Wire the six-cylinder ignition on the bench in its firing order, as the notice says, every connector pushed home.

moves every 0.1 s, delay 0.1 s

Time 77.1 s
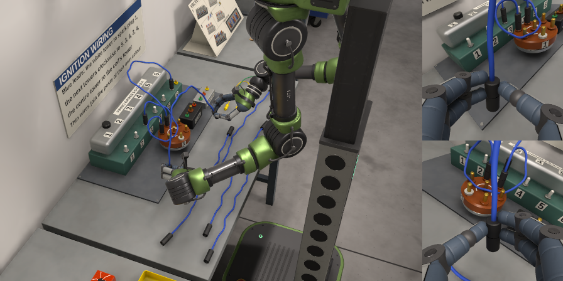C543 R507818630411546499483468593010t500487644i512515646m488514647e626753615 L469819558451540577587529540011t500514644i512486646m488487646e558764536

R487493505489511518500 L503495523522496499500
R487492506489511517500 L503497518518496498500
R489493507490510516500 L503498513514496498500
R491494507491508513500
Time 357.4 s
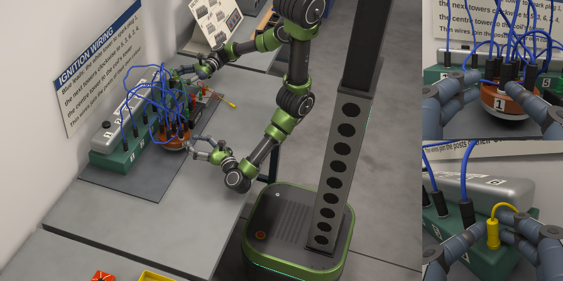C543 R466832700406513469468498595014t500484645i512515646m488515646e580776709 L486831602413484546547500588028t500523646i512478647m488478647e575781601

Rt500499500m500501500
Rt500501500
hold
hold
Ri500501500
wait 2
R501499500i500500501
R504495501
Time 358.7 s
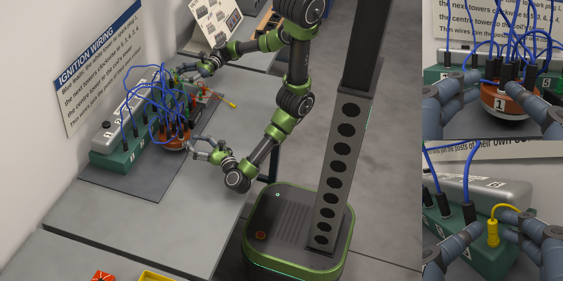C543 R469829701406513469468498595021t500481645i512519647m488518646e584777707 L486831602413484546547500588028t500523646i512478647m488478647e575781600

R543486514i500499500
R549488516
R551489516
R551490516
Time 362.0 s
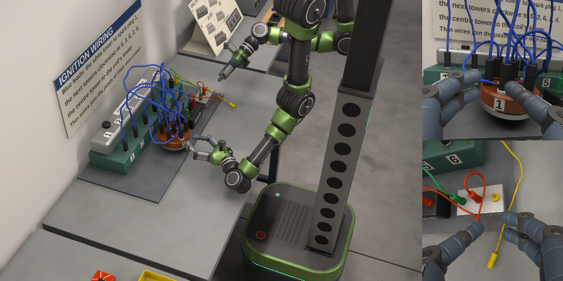C543 R515827696445583503534520592020t500481645i512518646m488518646e635777690 L486831602413484546547500588028t500523646i512478647m488478647e575781600

R512507485495514481500
R511510486495514481500
R511513486495515481500
R511516487495515481500
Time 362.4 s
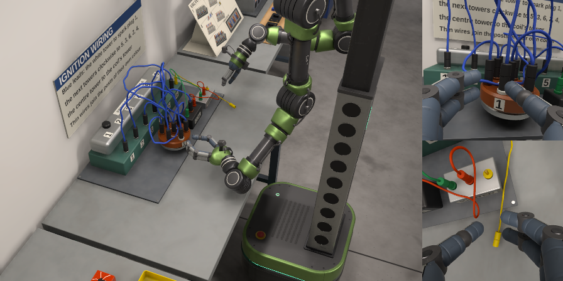C543 R519830692464593505552515584020t500481645i512518646m488518646e634778694 L486831602413484546547500588028t500523646i512478647m488478647e575781600

R510518488495515481500
R509520489496515481500
R508522489497515482500
R507521490497514483500
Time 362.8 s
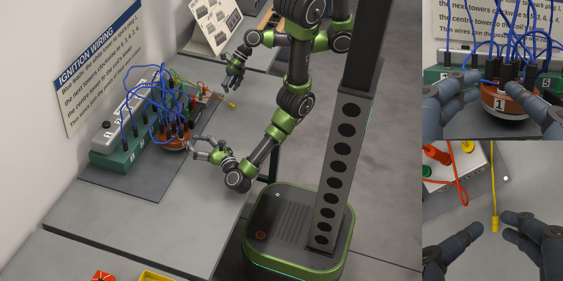C543 R522836688485599505567506574020t500481645i512518646m488518646e629779697 L486831602413484546547500588028t500523646i512478647m488478647e575781600

R505518491498511486500
R504513494499508490500
R503508496499505494500
hold
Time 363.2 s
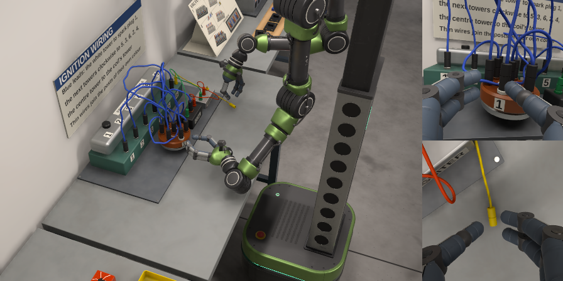C543 R524842685501600503576497565020t500481645i512518646m488518646e624780698 L486831602413484546547500588028t500523646i512478647m488478647e575781600

hold
hold
hold
R500506501500498500500
R499514502500496500500
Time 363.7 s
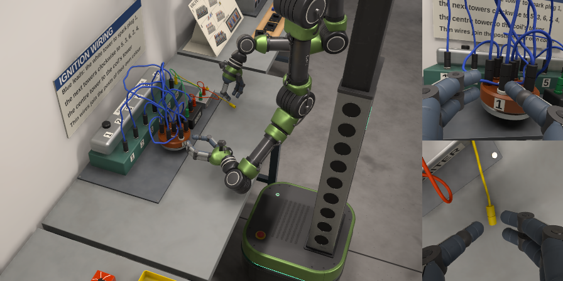C543 R525842685503600503577496564020t500481645i512518646m488518646e623780698 L486831602413484546547500588028t500523646i512478647m488478647e575781600

R498521502500495500500
R499524502500495500500
R500522501
R501519500
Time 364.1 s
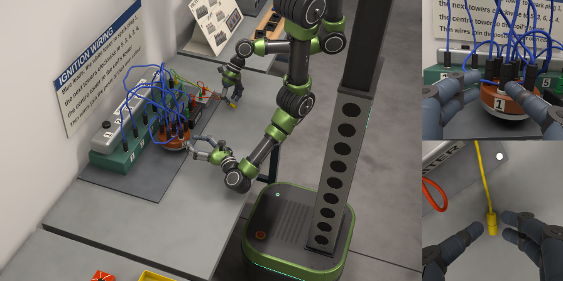C543 R524849685503600503574496568020t500481645i512518646m488518646e621781697 L486831602413484546547500588028t500523646i512478647m488478647e575781600

R501512500
hold
R501502500
hold
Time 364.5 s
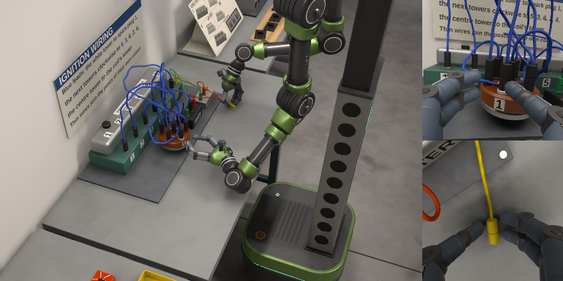C543 R524853685503600503573496568020t500481645i512518646m488518646e620781697 L486831602413484546547500588028t500523646i512478647m488478647e575781600

hold
Rt500504500i500495500m500495500
hold
Rt500504500i500495500m500495500
Rt500504500i500495500m500495500
Rt500504500i500495500m500495500
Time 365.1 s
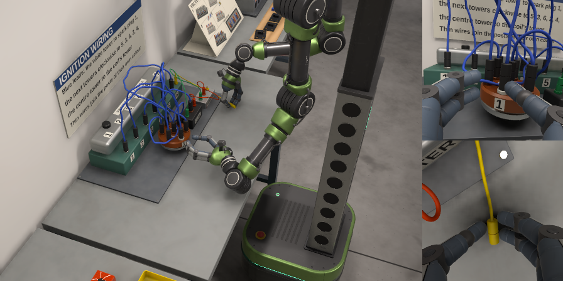C543 R524853685502600503573496568012t500485645i512513647m488514646e620781697 L486831602413484546547500588028t500523646i512478647m488478647e575781600

Rt500504500i500495500m500495500
Rt500501500i500499500m500499500
Rt500503498i500498498m500497498
Rt500507497i500495497m500495497
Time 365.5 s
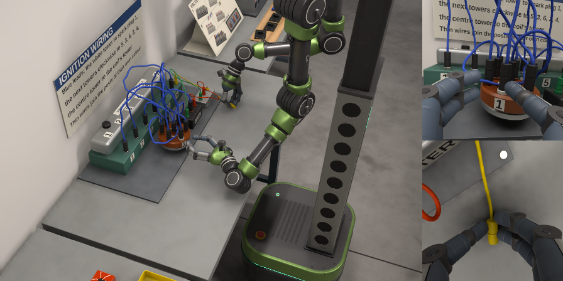C543 R524853685502600503573496568007t500486646i512510647m488511647e620781697 L486831602413484546547500588028t500523646i512478647m488478647e575781600

Rt500508496i500494497m500493497
hold
Rt500507497
R501498500i500494498
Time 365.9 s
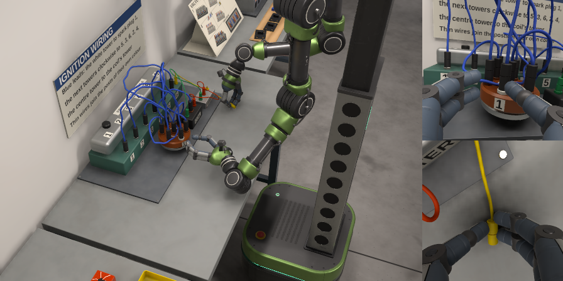C543 R524853685503600503573496568006t500488644i512510646m488511646e620781697 L486831602413484546547500588028t500523646i512478647m488478647e575781600

R500493501t500505498i500495498m500495498
R500489501t500504499i500496499m500496499
R499485502
R499483502
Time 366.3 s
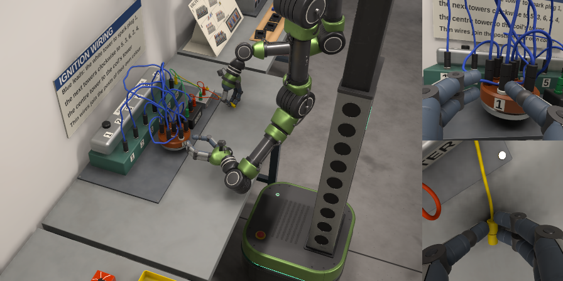C543 R524852686503600503573496568006t500487644i512510646m488511646e620781697 L486831602413484546547500588028t500523646i512478647m488478647e575781600

R499483502
R500486501
hold
hold
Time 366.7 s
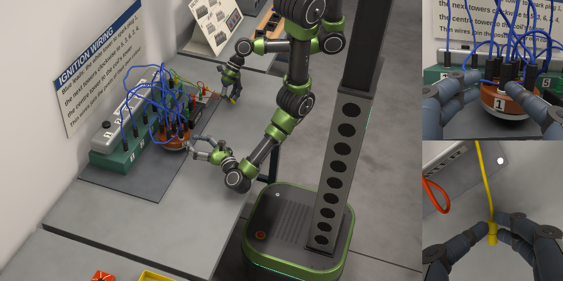C543 R523846686503600503573496568006t500487645i512510646m488511647e620781697 L486831602413484546547500588028t500523646i512478647m488478647e575781600

hold
hold
R499496503500498502500
R497491506501496505500
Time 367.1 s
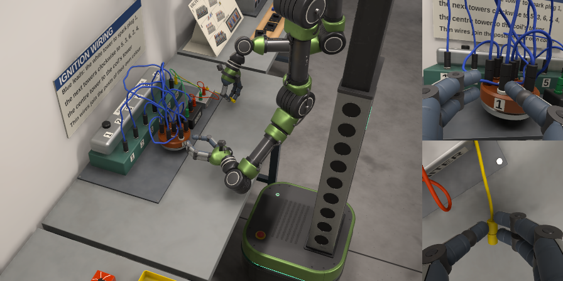C543 R523846686503600503573496568006t500487645i512510646m488511647e621781697 L486831602413484546547500588028t500523646i512478647m488478647e575781600

R495482510501493509500
R493476513502490513500
R491470516502487517500
R491469517503486519500
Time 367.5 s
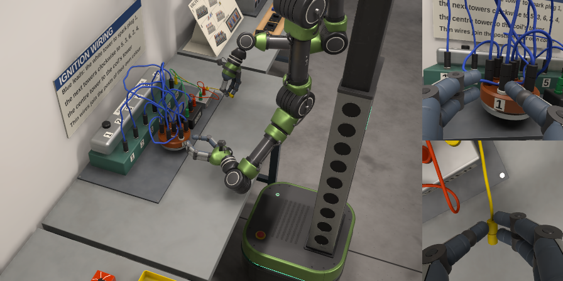C543 R521840689492600504567502574006t500487645i512510646m488511647e623780697 L486831602413484546547500588028t500523646i512478647m488478647e575781600

R491469517503486520500
R490471517504486520500
R491474517504486520500
R491478516504486520500
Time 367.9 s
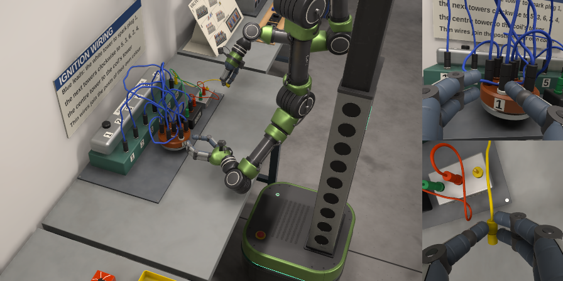C543 R517830695470595504553513584006t500487645i512510646m488511647e628779694 L486831602413484546547500588028t500523646i512478647m488478647e575781600

R492482516504486520500
R492486515505486520500
R492489515505486520500
R493493514505486520500
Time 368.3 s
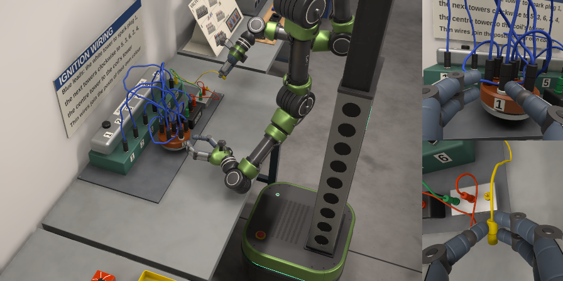C543 R514824700449586502535518592006t500487645i512510646m488511647e631779691 L486831602413484546547500588028t500523646i512478647m488478647e575781600

R494495513504486520500
R495498513504487520500
R496499512504487520500
R498500511504487521500
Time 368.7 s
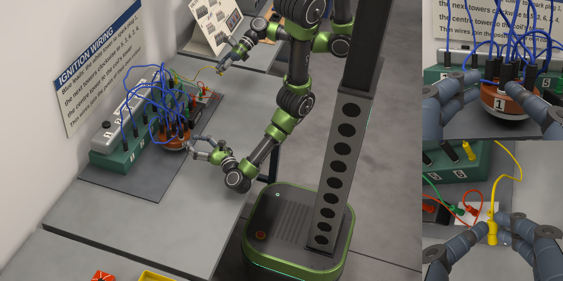C543 R511823704432573497517520597006t500487645i512510646m488511647e631778688 L486831602413484546547500588028t500523646i512478647m488478647e575781600

R500500510504487521500
R501501508505488521500
R503501507505488521500
R504501506505489521500
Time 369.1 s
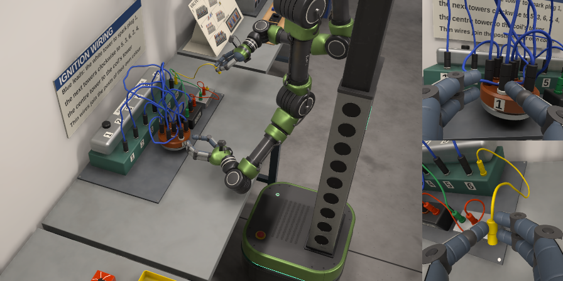C543 R511823707418556489498517599006t500487645i512510646m488511647e628779685 L486831602413484546547500588028t500523646i512478647m488478647e575781600

R506500505505489521500
R507501503505489521500
R510501502505489521500
R511501501506489522500
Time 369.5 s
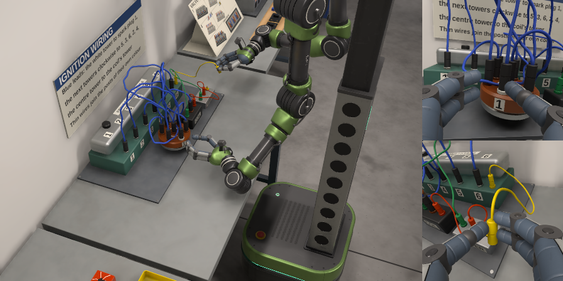C543 R512823708409536480483509598006t500487645i512510646m488511647e625779685 L486831602413484546547500588028t500523646i512478647m488478647e575781600

R513500501505490521500
R513500500505491520500
R512499499504493517500
R510499500503495513500
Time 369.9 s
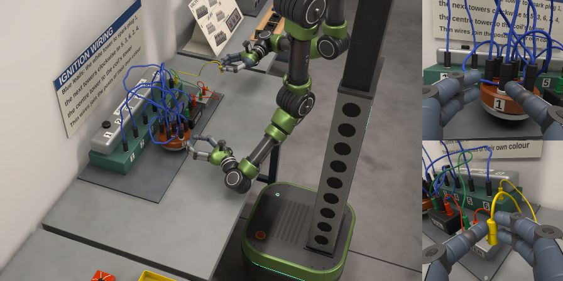C543 R516823709405516472471498596006t500487645i512510646m488511647e621780686 L486831602413484546547500588028t500523646i512478647m488478647e575781600

hold
hold
R502499500500499501500
hold
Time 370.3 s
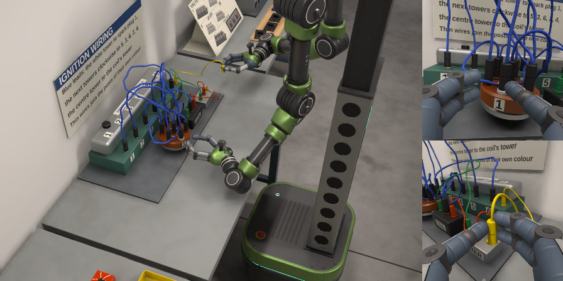C543 R518822709405508469468494595006t500487645i512510646m488511647e619780687 L486831602413484546547500588028t500523646i512478647m488478647e575781600

hold
R501500499
hold
hold
R500500499
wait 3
R496503498500500501500
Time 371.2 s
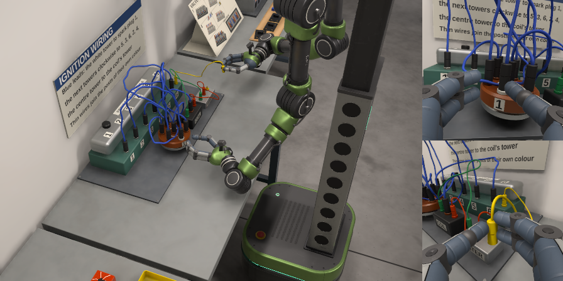C543 R518822708406508468468494594006t500487645i512510646m488511647e619780687 L486831602413484546547500588028t500523646i512478647m488478647e575781600

R490507495500500502500
R482512492499500504500
R475515489499500505500
R470517488498500505500
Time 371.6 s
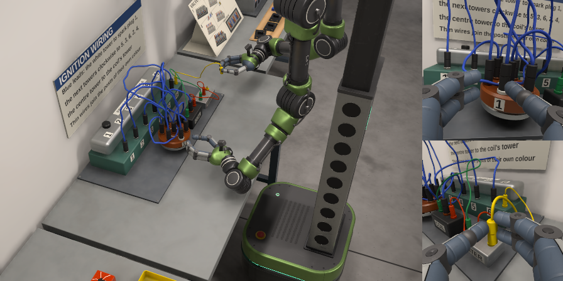C543 R515824707405506468468494594006t500487645i512510646m488511647e618781689 L486831602413484546547500588028t500523646i512478647m488478647e575781600

R469519487498500505500
R472519488499500504500t500506498i500495498m500495498
R476518489499500504500t500507498i500494498m500494498
R484515492t500507497
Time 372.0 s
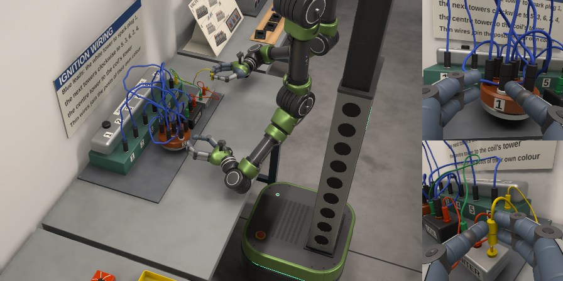C543 R505830703405500468468494595006t500487645i512510646m488511647e611781696 L486831602413484546547500588028t500523646i512478647m488478647e575781600

R491512495t500506498i500495498
R496508498t500505498i500496498m500495498
hold
hold
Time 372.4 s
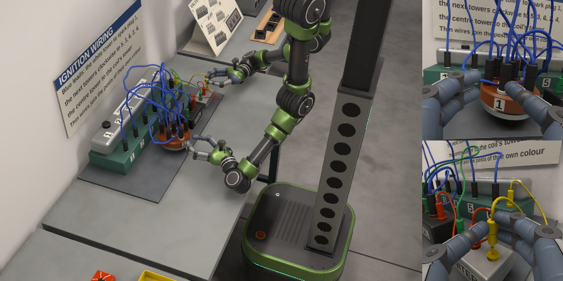C543 R501835701405498468468494595006t500488645i512510646m488511647e605781700 L486831602413484546547500588028t500523646i512478647m488478647e575781600

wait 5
R501499500
hold
hold
R502501500
R503503500
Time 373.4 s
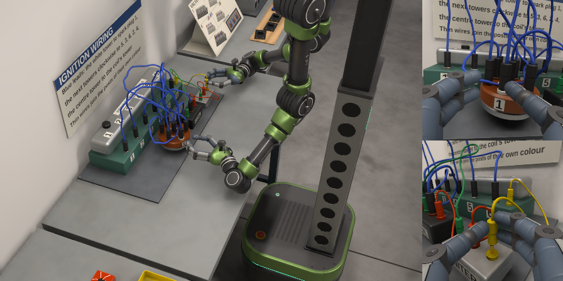C543 R500835701405498468468494595006t500488645i512510646m488511647e605781700 L486831602413484546547500588028t500523646i512478647m488478647e575781600

R503505500500500499500
R502505500
R502505500
R502505500
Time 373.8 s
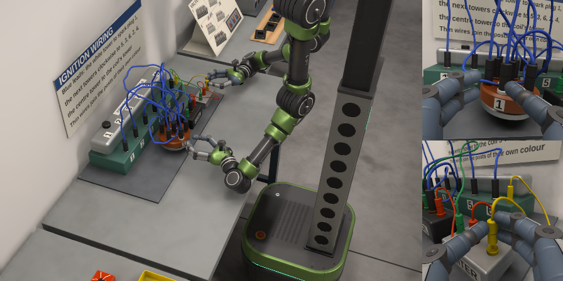C543 R501837701405499468468494595006t500488645i512510646m488511647e604781700 L486831602413484546547500588028t500523646i512478647m488478647e575781600

hold
R501503500
Rt500506498i500495498
Rt500507498i500494498m500494498
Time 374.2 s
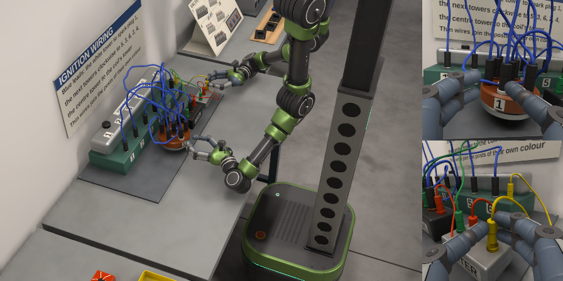C543 R501838701405499468468494595006t500488645i512510646m488511647e603781701 L486831602413484546547500588028t500523646i512478647m488478647e575781600

Rt500508497
hold
R501502500t500515493i500488495m500488495
R501504499t500524486i500480490m500480490
R501507499t500528483i500477488m500477488
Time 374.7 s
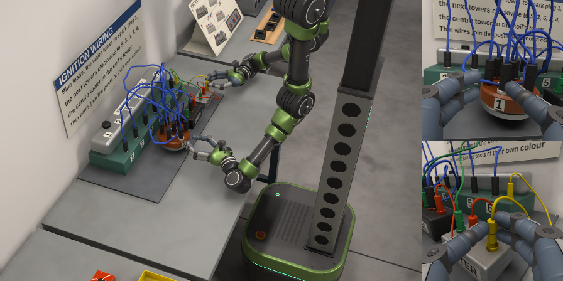C543 R501838701405499468468494595005t500488645i512510646m488510647e603781701 L486831602413484546547500588028t500523646i512478647m488478647e575781600

R502509499i500477488
R502511499
R502513500t500525485
R502512500t500523487i500478489m500479489
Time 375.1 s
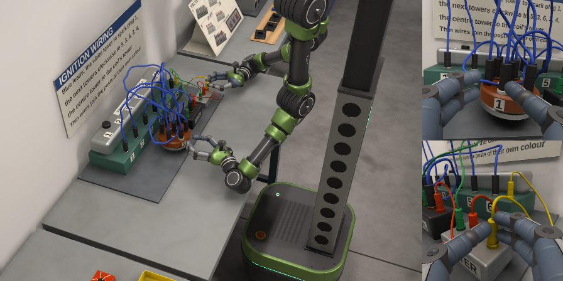C543 R501839701405498468468493595002t500491643i512510646m488510646e601781702 L486831602413484546547500588028t500523646i512478647m488478647e575781600

Rt500520490i500481491m500482491
R502509500t500516492i500484493m500485493
R501505500t500512495i500487495m500488495
R501502499t500509497i500490496m500491496
